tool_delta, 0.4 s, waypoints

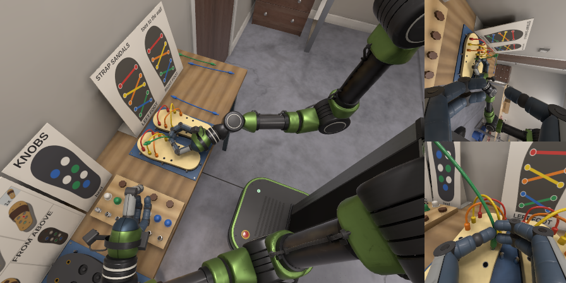R -134 700 405, -98 17 13, 10 -17 98, 0, tips 0 -8 130, 12 7 131, -12 8 131. L -150 522 156, 5 34 94, 3 -94 34, 27, tips 0 23 129, 12 -22 131, -12 -21 131. Base. Camera 1586, 3 87 49, 100 -3 0

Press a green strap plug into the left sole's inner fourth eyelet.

R493498497t500507495i500494497m500495497 L500500500t500500500i500500500m500499500
